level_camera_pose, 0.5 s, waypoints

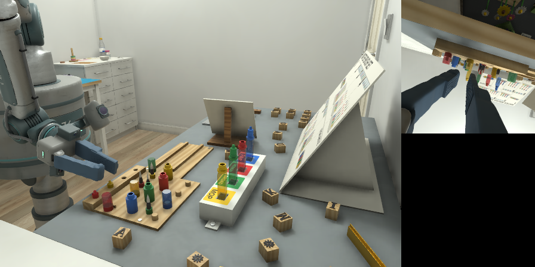R -199 274 561, 87 28 -40, 42 -1 91, 19. Base. Camera 336, -1 34 94, 100 2 0
R450568390587528460542499591019 B500500500

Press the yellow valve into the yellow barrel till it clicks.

R450569390587528460542499591019
